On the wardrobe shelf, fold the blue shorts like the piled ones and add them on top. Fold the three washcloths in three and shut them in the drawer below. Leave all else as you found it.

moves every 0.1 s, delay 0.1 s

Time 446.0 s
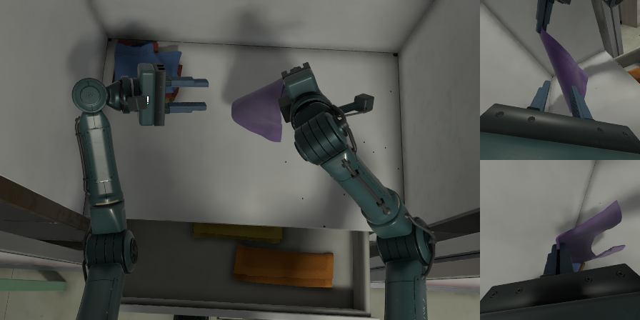C574 R532695343493561579542573446003e582713268 L490715340596524515493571430038e447730265

R498497500500494489500 L501518488486496491500
R497497500500493489500 L501519488486496491500
R497497501499493489500 L502520487486496490500
R497498501499494489500 L503521487486495491500
R496498500500494489500 L504522486486495491500
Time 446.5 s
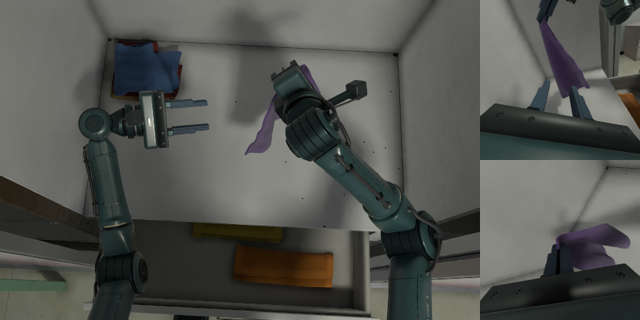C574 R531693343497563577562562452003e583707270 L491725334598511517509550414038e451740255

R496498500500494489500 L505522486486496490500
R496498500500494489500 L506523486486496490500
R496499500500495490500 L507522487487496492500
R498499500500497494500 L505514492492497495500
R499499500 L502505497497499498500
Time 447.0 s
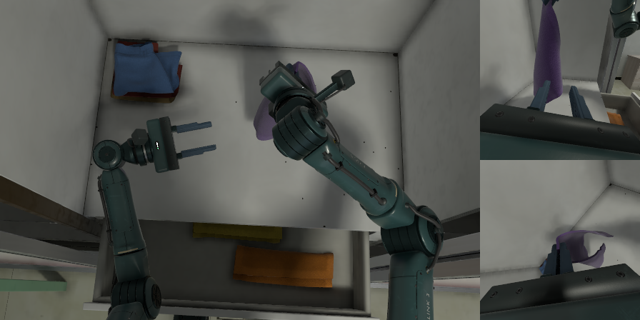C574 R529693343502563578577549459003e582703272 L493737327597500524523525406038e457749243

hold
L500500500
hold
hold
hold
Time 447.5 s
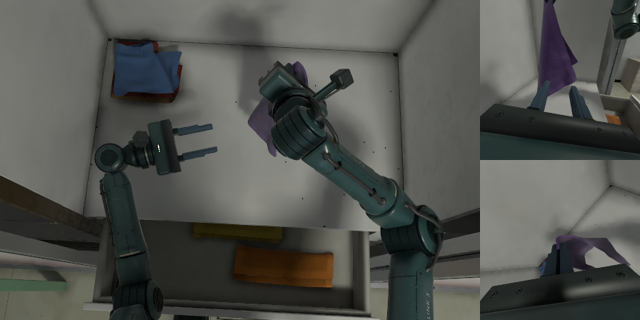C574 R529693343502563578577549459003e582703272 L494738327597500524523524406038e457750241

hold
hold
Re495505500
R500500499500499499500e484517498
Re474526496
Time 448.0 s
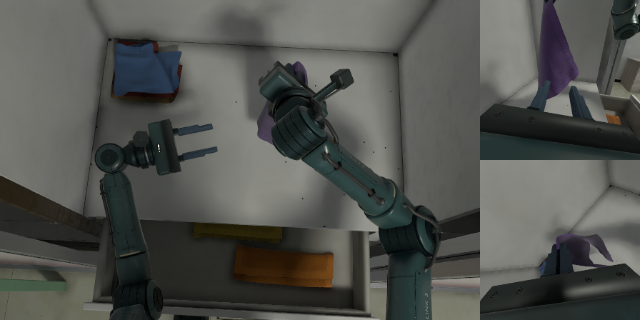C574 R529693343502563578577549459003e581703272 L494738327597500524523524406038e457750241

R499501499e468526495
Re466523494
R500501500499500500500e465520492
R500501500e464517491
Re464515490
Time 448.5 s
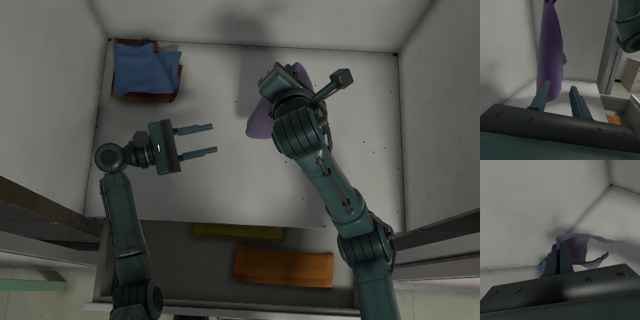C574 R529693343501563577577549459003e565716269 L494737327597500524523524406038e457750241

R500501499e474509493
Re488504497
R500500500
hold
hold
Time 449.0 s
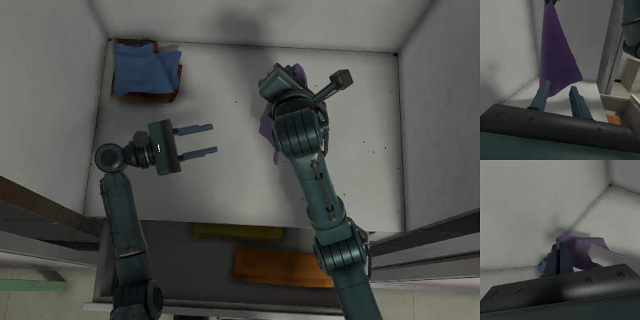C574 R529693343501563577577549459003e554720266 L494738327597500524523524406038e457750241

hold
hold
hold
hold
hold
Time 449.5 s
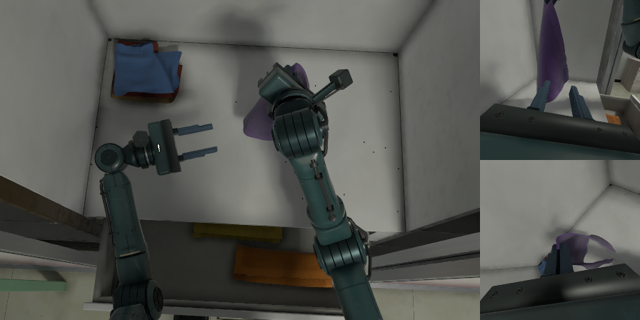C574 R529693343501563577577549459003e554720266 L494738327597500524523524406038e457750241

hold
hold
hold
hold
hold
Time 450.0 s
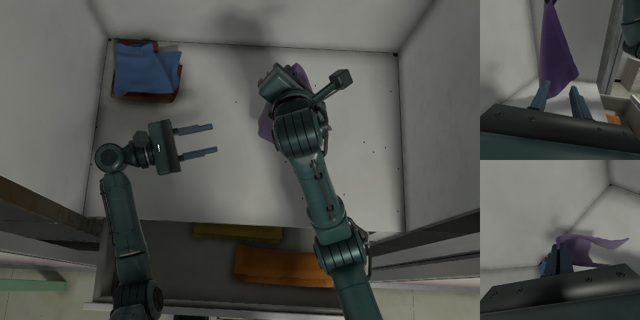C574 R529693343501563577577549459003e554720266 L494738327597500524523524406038e457750241

hold
hold
hold
hold
hold
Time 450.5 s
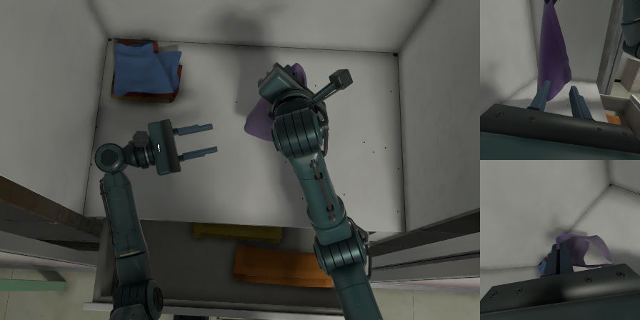C574 R529693343501563577577549459003e554720266 L494738327597500524523524406038e457750241

hold
hold
hold
hold
hold
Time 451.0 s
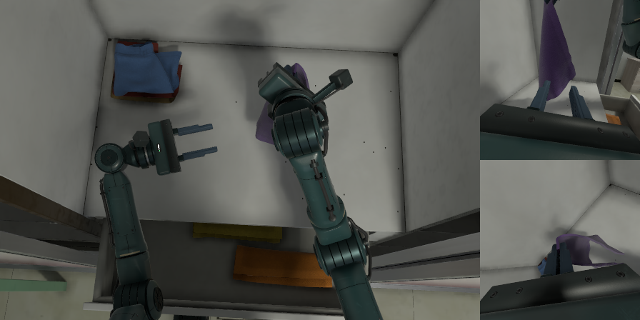C574 R529693343501563577577549459003e554720266 L494738327597500524523524406038e457750241

hold
hold
hold
hold
hold
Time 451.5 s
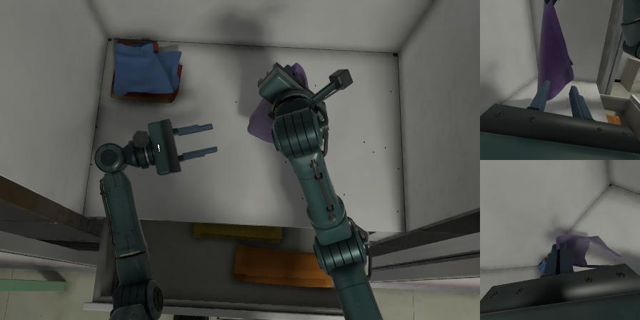C574 R529693343501563577577549459003e554720266 L494738327597500524523524406038e457750241

hold
hold
hold
hold
hold
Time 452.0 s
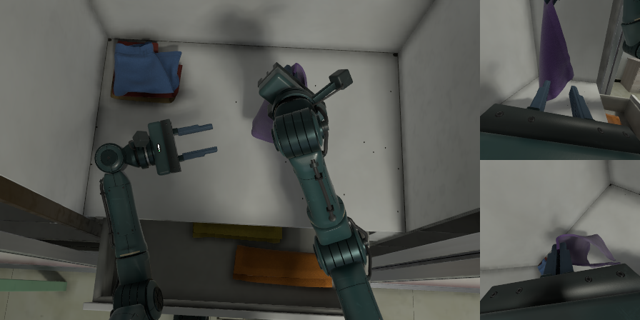C574 R529693343501563577577549459003e554720266 L494738327597500524523524406038e457750241

hold
hold
hold
hold
hold
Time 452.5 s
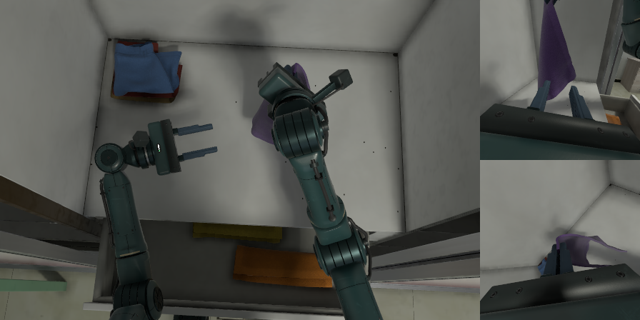C574 R529693343501563577577549459003e554720266 L494738327597500524523524406038e457750241

hold
hold
hold
hold
hold
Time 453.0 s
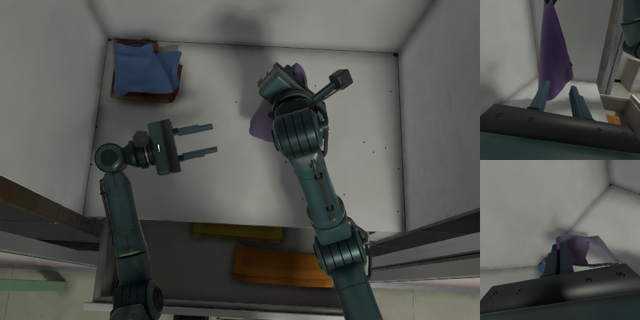C574 R529693343501563577577549459003e554720266 L494738327597500524523524406038e457750241

hold
hold
hold
hold
hold
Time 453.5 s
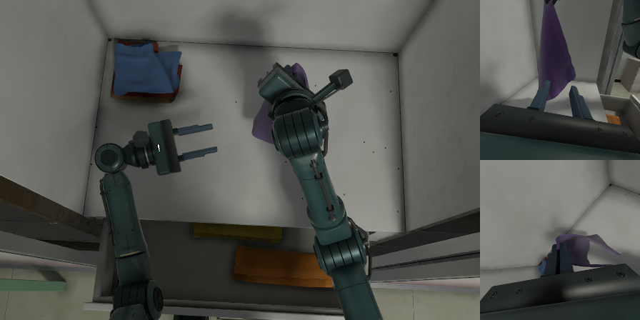C574 R529693343501563577577549459003e554720266 L494738327597500524523524406038e457750241

hold
hold
hold
hold
hold
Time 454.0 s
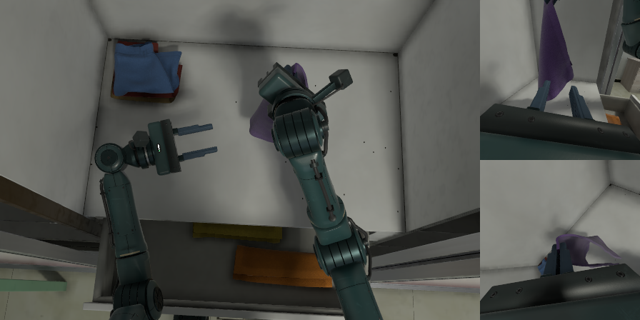C574 R529693343501563577577549459003e554720266 L494738327597500524523524406038e457750241

hold
hold
hold
hold
hold
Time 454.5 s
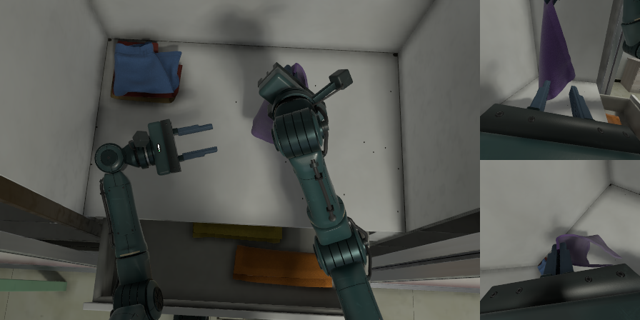C574 R529693343501563577577549459003e554720266 L494738327597500524523524406038e457750241

hold
hold
hold
hold
hold
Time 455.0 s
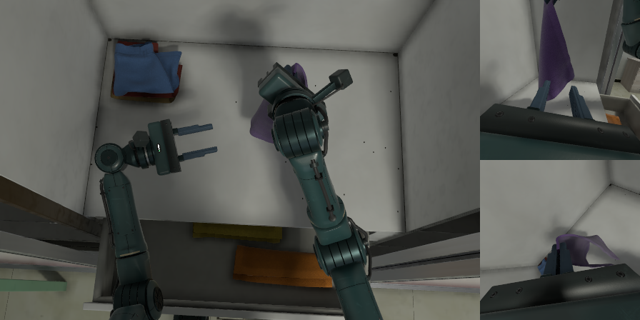C574 R529693343501563577577549459003e554720266 L494738327597500524523524406038e457750241

hold
hold
hold
hold
hold
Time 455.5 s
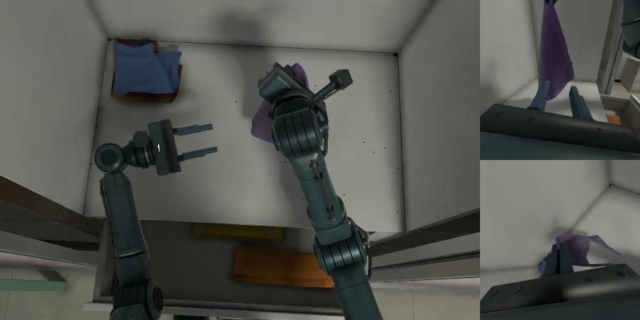C574 R529693343501563577577549459003e554720266 L494738327597500524523524406038e457750241

hold
hold
hold
hold
hold
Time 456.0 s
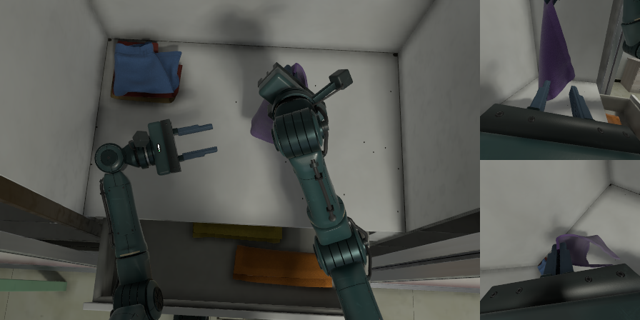C574 R529693343501563577577549459003e554720266 L494738327597500524523524406038e457750241

hold
hold
hold
hold
hold
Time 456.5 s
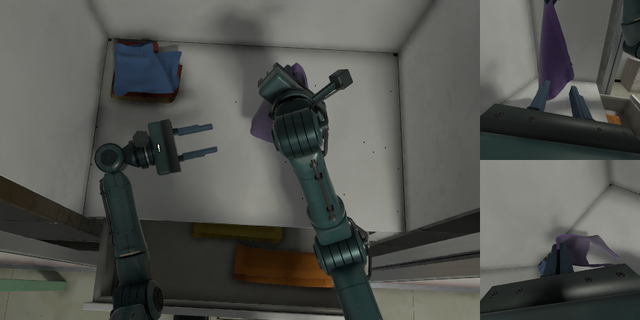C574 R529693343501563577577549459003e554720266 L494738327597500524523524406038e457750241

hold
hold
hold
hold
Le493500499
Le483502497
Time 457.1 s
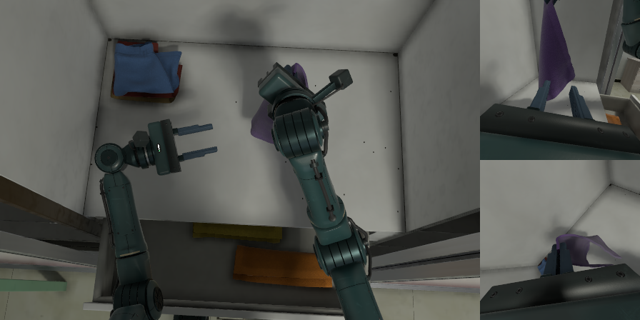C574 R529693343501563577577549459003e554720266 L494738327597500524523524406038e457750241

Le476503496
Le475502496
R501499501501503502500 L500501499500499500500e481502496
R501499501503506506500 L501502499499498499500e489503494
R501500501504508508500 L502501499498497499500e497504493
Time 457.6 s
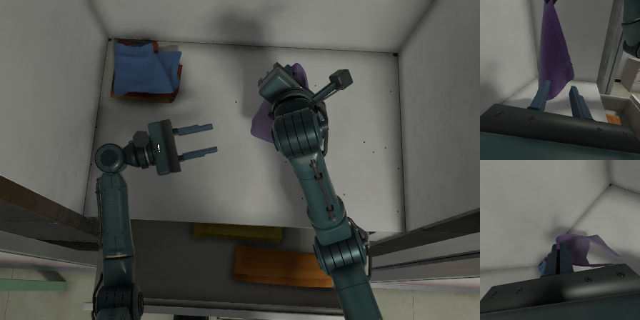C574 R529693343502563578576550458003e554720266 L494737327597500524524524406038e447751239

R502499501504509509500 L502500498499497499500
R502499502504509509500 L502501499499497499500
R502500502504509509500 L502501499499497498500
R502500502504510509500 L502501499498496498500
R501500501504509509500 L502501499498496499500
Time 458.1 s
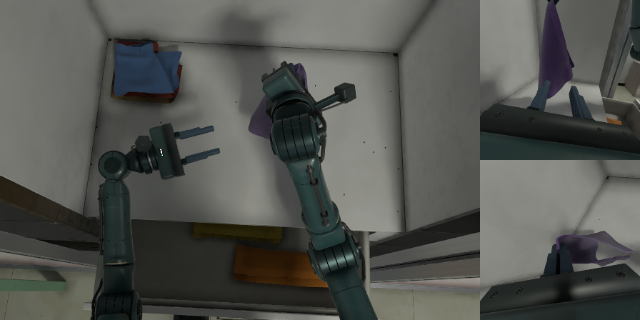C574 R530692344504558581560564452003e552723264 L495738326596498529529521407038e447753236

R501499501504509509500 L502501498499497499500
R502499502504509509500e499502498 L502501499499497499500
R502499502504509509500e505501500 L502500499499497499500
R502499501504509509500 L502500499499497499500
R502499501504509509500 L502501498498497499500
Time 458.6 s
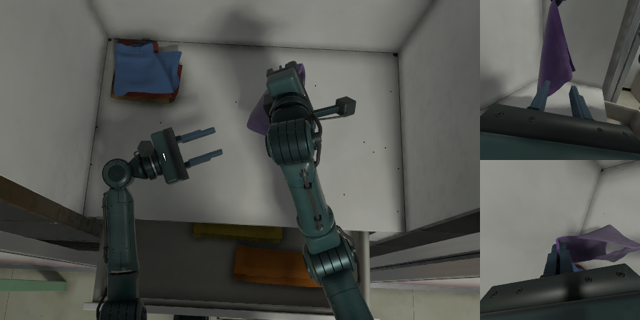C574 R530692345508553584540576448003e550725262 L496738325593497535535518408038e449755232

R501499501504509509500e496502498 L501501498498497499500
R501500502504509509500e501501500 L502501499499497499500
R502500502504509509500e506500501 L502501499499496499500
R502499502504509509500 L502501499499497499500
R502499501504509509500 L502501499499497499500
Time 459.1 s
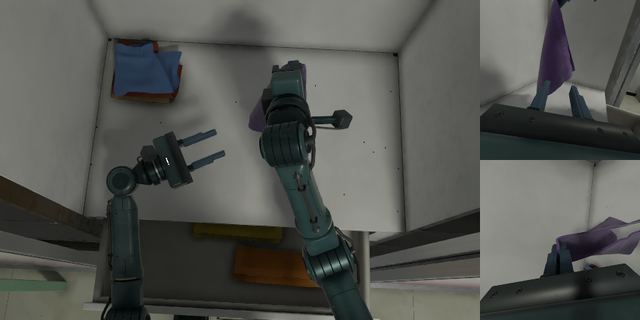C574 R531692346513550586518584449003e550725262 L497739325591497541541515410038e452756228

R501500501504509508500 L502501499499497499500
R502499501504509508500e501500501 L502501498498497499500
R502499502504508508500e507498504 L502501499498497499500
R502499502504508508500 L502501499499496499500
R501499501504508508500 L502500499499496499500
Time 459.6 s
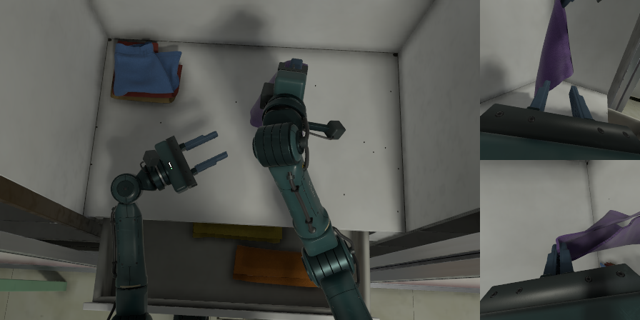C574 R532691347519546587496589454003e550726262 L497740324589496546546511412038e454757225

R501499501503508508500 L501500498499497499500
R501499501503508508500 L502501498499497499500
R501499501504508508500e501498501 L502502499498497499500e499501493
R502500501504508508500e507497504 L502501499498497498500e495501493
R503499502504508508500 L501501499499497499500
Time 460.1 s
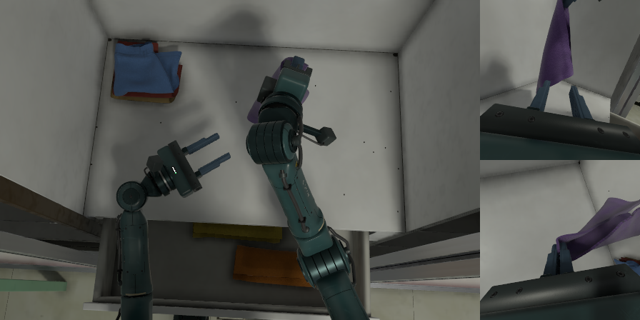C574 R533691347525544586477589461003e548725261 L498740323586496552552508415038e456758221

R502499502504508508500 L502501499499497499500e498502493
R501499501504508508500 L502500499499497499500
R501500501503508508500 L501501499499496499500
R501500501503508508500 L502501498498496499500e499501493
R502499501504509508500 L502501498498497499500
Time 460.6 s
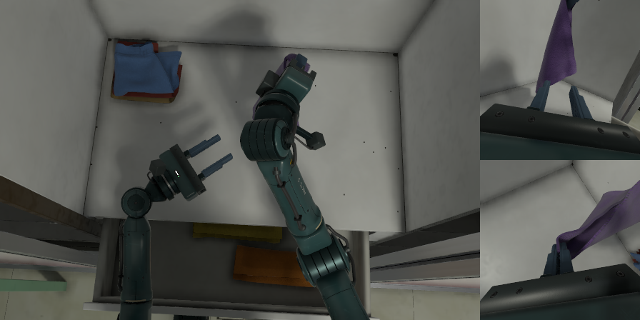C574 R534691348531543585459586471003e547724262 L499741323582495557557505418038e455759218

R501499501504508508500e496497501 L502501499499497499500e494501495
R501499501504508508500 L502501499499497499500e497501494
R502499501504508508500 L502501499499497499500e501501494
R501499501504508508500 L502500499499497498500
R501499501504508508500 L502501499498497499500
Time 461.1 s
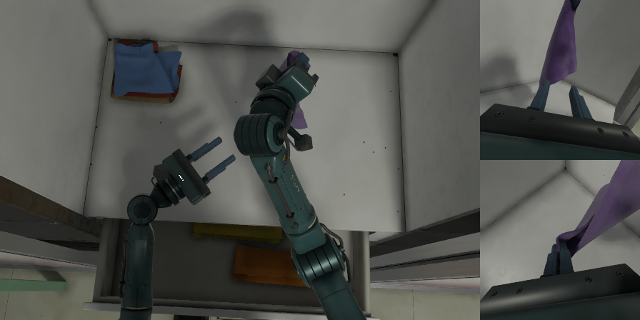C574 R535691349537543583443580484003e544723262 L500741322579495562562502421038e454759215

R500500501502506506500 L501501499499497499500
hold
R500500500 L500500500500500500500
hold
hold
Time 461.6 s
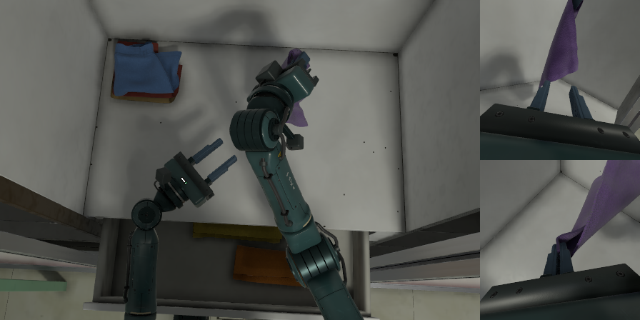C574 R535690349540544581435576491003e542722262 L501741322576495564565500424038e456759213

hold
hold
hold
hold
hold
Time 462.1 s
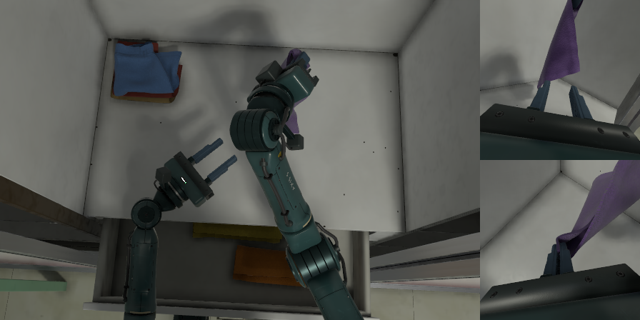C574 R535690349540544581435576491003e542722262 L501741322577495564564500423038e456759213

hold
hold
hold
hold
hold
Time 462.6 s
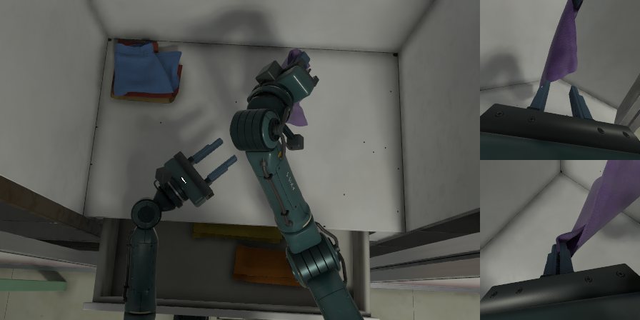C574 R535690349540544581435576491003e542722262 L501741322577495564564500423038e455759213

hold
hold
hold
hold
hold
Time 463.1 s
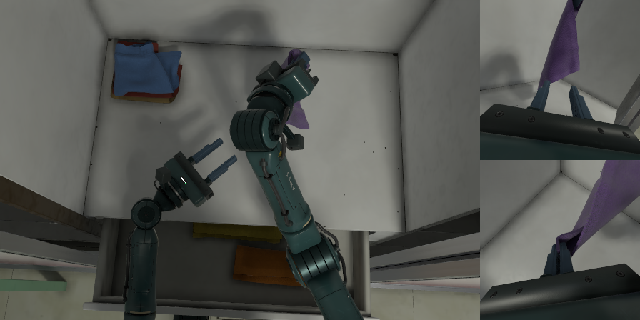C574 R535690349540544581435576491003e542722262 L501741322577495564564500423038e455759213

hold
hold
hold
hold
hold
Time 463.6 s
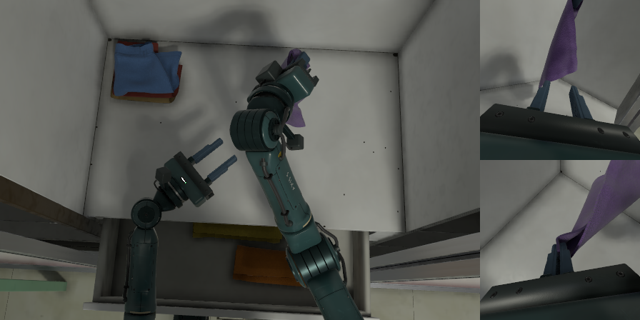C574 R535690349540544581435576491003e542722262 L501741322577495564564500423038e455759213

hold
hold
hold
hold
hold
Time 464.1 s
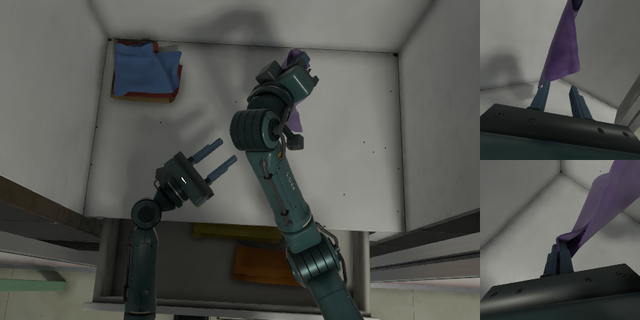C574 R535690349540544581435576491003e542722262 L501741322577495564564500423038e455759213

hold
hold
hold
hold
hold
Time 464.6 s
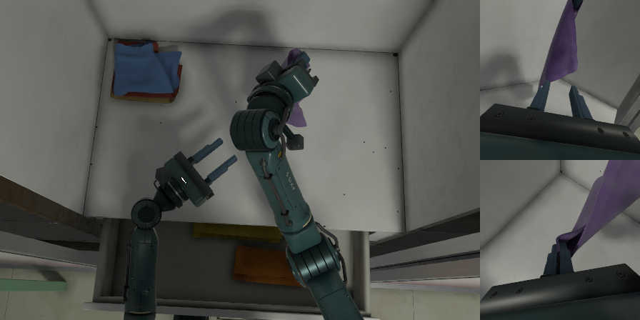C574 R535690349540544581435576491003e542722262 L501741322577495564564500423038e455759213

hold
hold
hold
hold
R500500500498496495500
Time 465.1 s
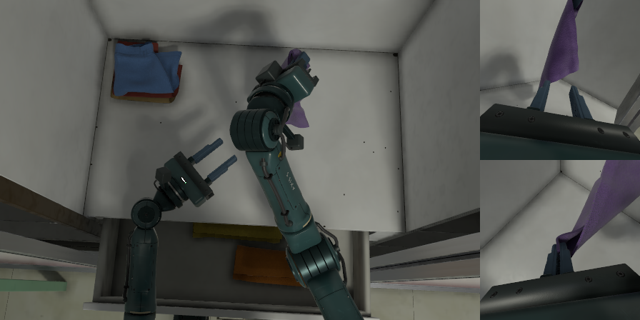C574 R535690349540544581435576491003e542722262 L501741322577495564564500423038e455759213

R500500500495493490500 L499500500500501500500
R500500500493491487500
R500499500493491486500 L499500500500501500500
R499500499493491486500
R499500499493491487500 L499500500500501500500
